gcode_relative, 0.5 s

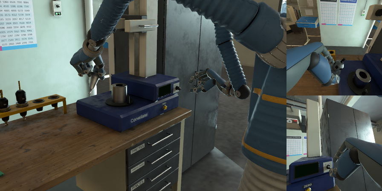R 629 -224 190, 86 19 -48, 49 -58 65, 17, tips 26 44 197, 28 104 199, 11 70 118, -18 65 105. L 881 327 314, 17 -52 -84, -97 -25 -4, 33, tips 24 -34 198, 27 -114 200, 11 -72 101, -19 -69 90. Camera -203 1181 636, 63 -71 -31, -75 -66 1

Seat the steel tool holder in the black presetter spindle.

T1 G91 G1 X18.9 Y0.4 Z-22.9 A6.6 B-11.9 C-5.3 S23.0
T2 G91 G1 X14.2 Y-108.2 Z16.9 A-17.3 B-2.4 C3.4 S18.2
